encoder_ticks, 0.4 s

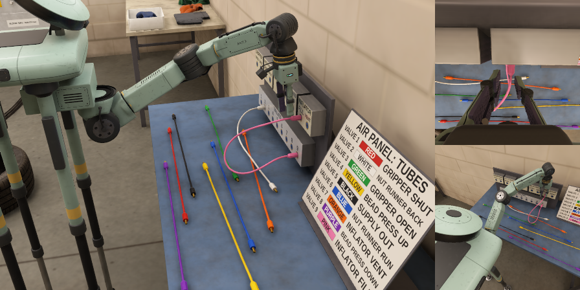R joints -11 117 79 56 -102 -109 -49, 803 -208 235, 11 0 -99, 0 -100 0, 28. Torso joints 592. Base. Camera 385 -1384 800, 14 86 -49, 98 -19 -4
1923,3376,2947,2686,882,809,1485,28,592,0,0,2048

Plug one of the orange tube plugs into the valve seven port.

1757,3402,2896,2828,832,796,1354,28,592,0,0,2048
